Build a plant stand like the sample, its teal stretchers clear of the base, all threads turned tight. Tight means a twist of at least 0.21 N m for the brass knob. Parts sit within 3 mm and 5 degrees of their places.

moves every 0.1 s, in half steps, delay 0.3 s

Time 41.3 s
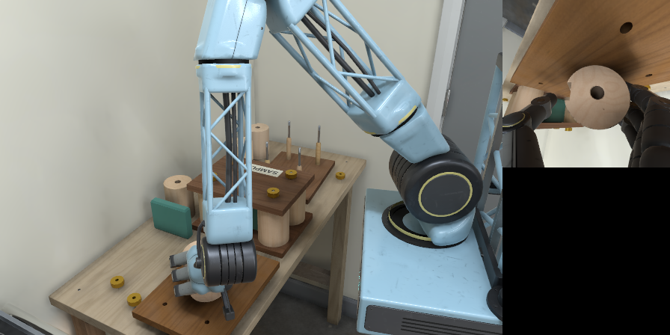C528 R471661444476559577404499471106t500435676i530564678m500564678r470564678e493510427

hold
hold
R503500501502500499500
hold
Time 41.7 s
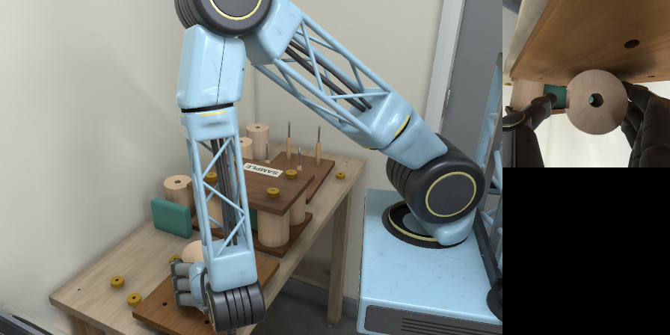C528 R471661444474549583404499471106t500435676i530564678m500564678r470564678e488517420

Rt500498500i500501500m500501500r500501500
R500496500t500495500i500504500m500505500r500504500
R501492497t500493500i500506500m500507500r500506500
R502482492m500505500
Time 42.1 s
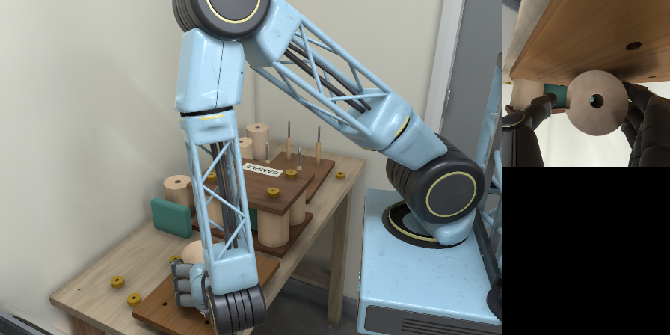C528 R471661444474548584404500471106t500435676i530564678m500564678r470564678e487517419

R505470488
R505460485
R506456483
R505454481
